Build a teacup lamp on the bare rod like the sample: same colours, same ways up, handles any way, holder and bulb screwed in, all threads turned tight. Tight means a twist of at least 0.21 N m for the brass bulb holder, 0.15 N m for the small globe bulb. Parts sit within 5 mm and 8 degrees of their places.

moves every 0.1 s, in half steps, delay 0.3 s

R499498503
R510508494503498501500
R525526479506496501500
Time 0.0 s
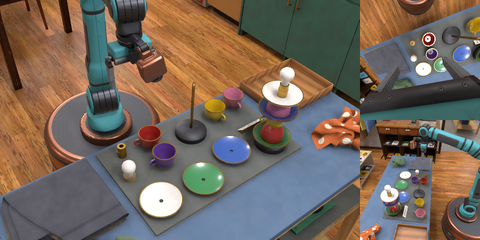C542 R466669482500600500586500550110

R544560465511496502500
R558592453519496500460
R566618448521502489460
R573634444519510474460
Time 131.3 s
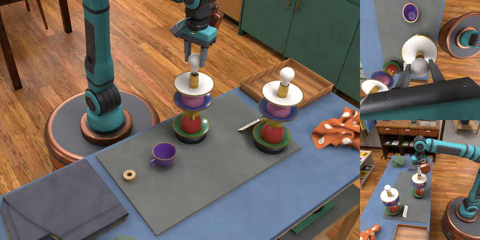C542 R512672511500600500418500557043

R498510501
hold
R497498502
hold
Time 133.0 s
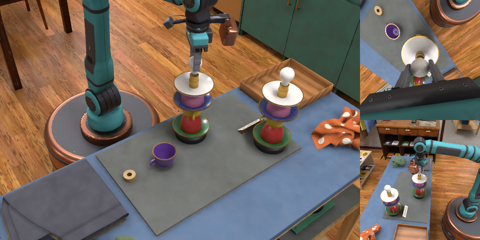C542 R512674511500600500494500600043

R497498499500552500500
R497498499500548500500
R497498499500546500500
R496498500500560500500
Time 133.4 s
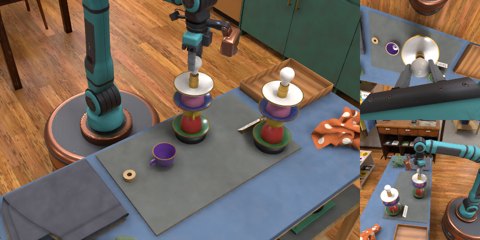C542 R512674511500600501544499590043

R496498500498588501500
R496498500498614501500
R497498499500632500500
R497498499500638500500
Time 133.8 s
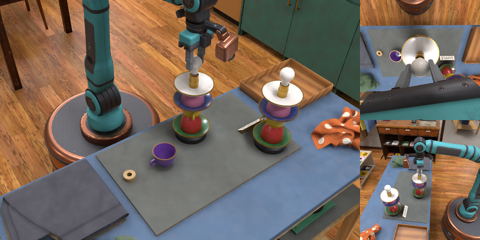C542 R512674511500600501570499571043

R497498499500638500500
R496498500498638501500
R496498500498638501500
R496498500500640500500
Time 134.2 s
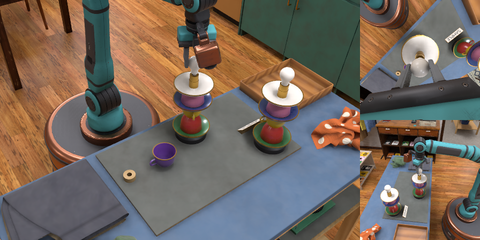C542 R512674511501600501600499504043

R496498500501640502500
R496498500501640502500
R496498500501638502500
R496498500500636500500
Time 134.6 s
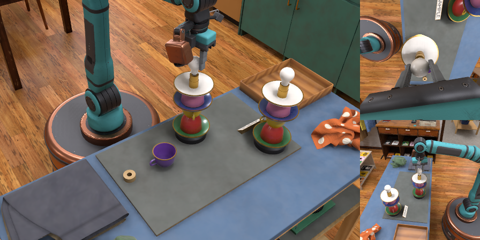C542 R512674511501600500572499430043

R496498500500614500500
R496498500500586500500
R496498500501562502500
R496498500501552502500
